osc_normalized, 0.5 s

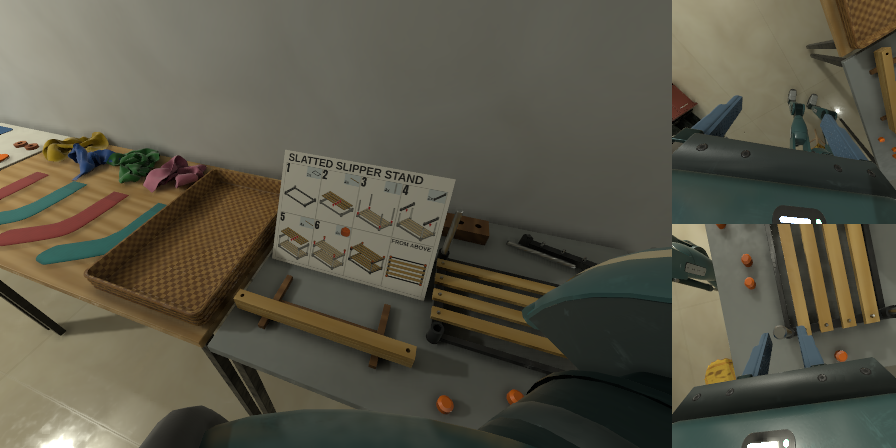R 9 -638 969, 34 34 -88, 71 -70 0, 36. L 399 318 1153, 0 0 -100, 0 -100 0, 110. Base. Camera 105 -36 1416, 67 -32 -67, -43 -90 0

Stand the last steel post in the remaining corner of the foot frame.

[-0.100, -0.071, 0.228, 0.016, 0.109, -0.098, 0.49, 0.000, 0.000, 0.000, 0.000, 0.000, 0.000, -1.00, 0.000, 0.000, 0.000]
